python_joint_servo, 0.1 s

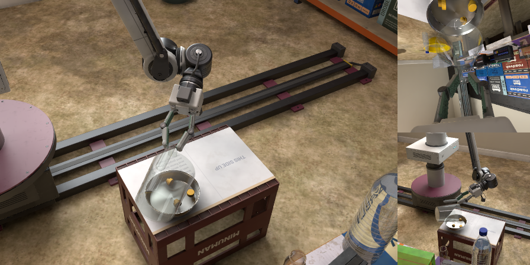R joints 30 72 158 -66 104 -84, 455 -503 494, -65 -64 -40, 70 -71 0, 23. Torso joints 59. Camera 149 -1129 1211, 37 61 -70, 87 -50 2
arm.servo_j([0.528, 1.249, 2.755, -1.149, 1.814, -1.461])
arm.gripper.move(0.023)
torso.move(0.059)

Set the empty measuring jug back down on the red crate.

arm.servo_j([0.568, 1.118, 2.646, -0.884, 1.836, -1.362])
arm.gripper.move(0.001)
